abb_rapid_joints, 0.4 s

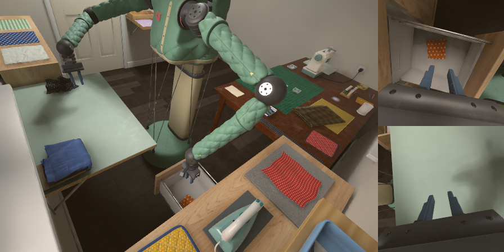R joints 49 51 -70 112 79 -64 -41, 656 -133 926, -1 47 -88, 100 7 2, 33. L joints 44 83 -109 102 47 -34 49, 334 671 650, 0 11 -99, 1 -99 -11, 33. Torso joints 835. Base. Camera 837 1038 1663, -53 -50 -69, -78 61 16
T_ROB_R: MoveAbsJ [49.5,50.7,-70.5,112.4,78.9,-63.8,-40.5], vmax, fine, tool0;
T_ROB_R: g_MoveTo 33.1;
T_ROB_L: MoveAbsJ [43.7,82.8,-109.3,102.3,46.6,-34.4,49.3], vmax, fine, tool0;
T_ROB_L: g_MoveTo 33.0;
Set_torso [835.5];
Set_base [0.0,0.0,0.0];

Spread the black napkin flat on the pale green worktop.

T_ROB_R: MoveAbsJ [51.8,50.3,-71.8,110.7,77.8,-67.6,-46.8], vmax, fine, tool0;
T_ROB_L: MoveAbsJ [46.7,92.0,-104.9,112.7,55.0,-39.2,40.2], vmax, fine, tool0;
